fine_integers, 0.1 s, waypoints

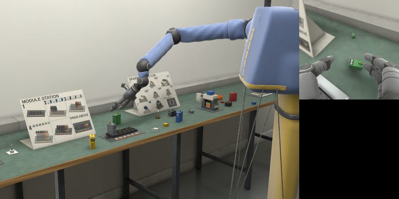R 968 -116 131, 67 -17 -72, -30 -95 -5, 86, tips 0 -55 177, 15 53 178, -15 53 178. Base. Camera 617 2420 853, 5 -97 -25, -100 -5 1
96778,-11581,13117,28220,-4614,11432,8552,0,-5466,17662,1517,5330,17820,-1517,5341,17822,0,0,0

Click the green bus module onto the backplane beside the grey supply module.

96869,-14275,12071,26248,-6286,11917,8533,0,-5437,17662,1517,5267,17821,-1517,5371,17823,-7,-58,0
